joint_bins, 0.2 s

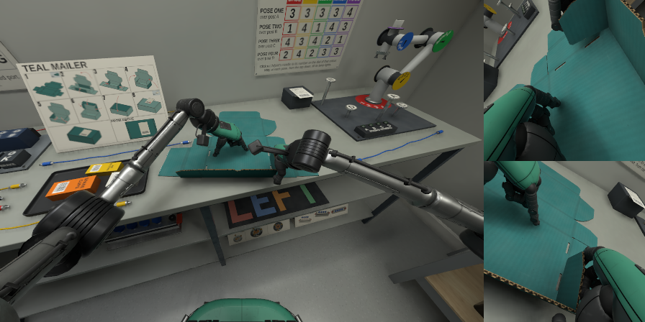R joints 63 48 -63 124 33 -84 74, 496 -104 25, 4 10 -99, 100 -9 3, 31, tips 15 16 107, 16 79 107, 6 44 74, -10 40 66, -22 39 60. L joints 60 18 -39 78 62 -76 -45, 606 39 12, 16 3 -99, -24 97 -1, 74, tips 15 13 123, 15 -108 123, 6 -44 74, -10 -40 66, -21 -39 60. Torso joints 205. Base. Head 0 36. Camera 159 -1 415, 70 0 -71, 0 -100 0

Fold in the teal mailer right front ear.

134 109 125 121 127 116 127 45 129 137 127 130 120 128 128 128 128 128 128 128 128 128 128 128 128 128 128 128 128 128 156 128 127 129 128 128 128 128 128 128 128 128 128 128 128 128 128 128 128 128 128 128
